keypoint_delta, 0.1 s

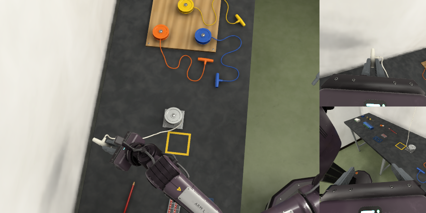R 497 1538 717, -54 63 -56, -73 -2 68, 110. L -232 1487 523, -70 59 40, 49 0 87, 12. Camera 1854, -4 91 40, 100 5 0

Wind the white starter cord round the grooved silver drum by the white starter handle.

R501500500500500501500500501 L481499552488496487501496509
